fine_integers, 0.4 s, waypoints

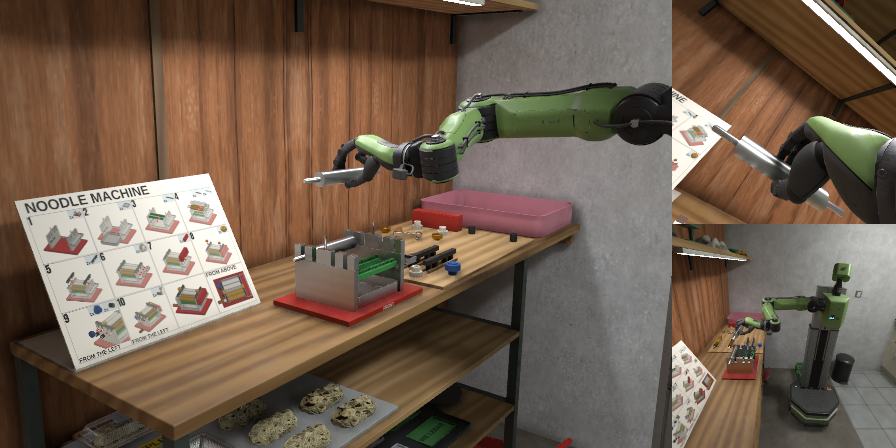R 384 -651 272, 3 -76 -65, 0 -65 76, 25, tips 15 26 124, 24 66 125, 6 66 125, -10 43 56. Base. Camera 1386 256 469, -71 -67 -22, -68 73 0
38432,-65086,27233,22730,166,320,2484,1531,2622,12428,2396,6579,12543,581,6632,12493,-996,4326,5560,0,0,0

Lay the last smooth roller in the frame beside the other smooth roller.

38287,-65416,18837,22876,388,228,1008,1781,4429,11925,2256,5676,12268,643,6154,12329,-994,4329,5553,7,0,-2
